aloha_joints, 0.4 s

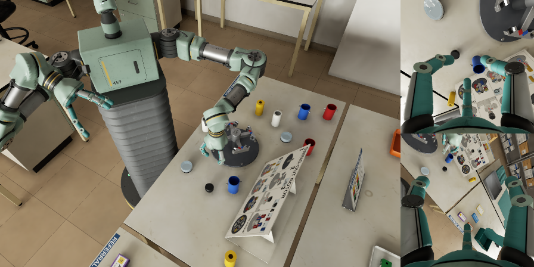R joints 83 43 -30 141 -124 113 -105, 384 -103 523, 48 61 -63, 87 -39 29, 142, tips 0 -82 147, 71 41 147, -71 41 147. L joints 88 52 -99 111 114 -96 32, 456 268 199, 0 0 -100, -56 83 0, 57, tips 0 37 147, 32 -18 147, -31 -18 147. Torso joints 475. Base. Camera 1075 33 1159, -61 17 -78, 32 95 -4
[1.529, 0.914, -1.727, 1.939, 1.986, -1.681, 0.562, 0.40, 0.000, 0.037, 0.147, 0.032, -0.018, 0.147, -0.031, -0.018, 0.147, 1.444, 0.745, -0.517, 2.457, -2.158, 1.979, -1.841, 1.00, 0.000, -0.082, 0.147, 0.071, 0.041, 0.147, -0.071, 0.041, 0.147, 0.475, 0.000, 0.000, 0.000]

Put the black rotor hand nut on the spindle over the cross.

[1.403, 0.695, -1.770, 1.680, 1.845, -1.521, 0.940, 0.40, 0.000, 0.037, 0.147, 0.032, -0.018, 0.147, -0.032, -0.018, 0.147, 1.445, 0.743, -0.516, 2.458, -2.158, 1.980, -1.839, 1.00, 0.000, -0.082, 0.147, 0.071, 0.041, 0.147, -0.071, 0.041, 0.147, 0.475, 0.000, 0.000, 0.000]
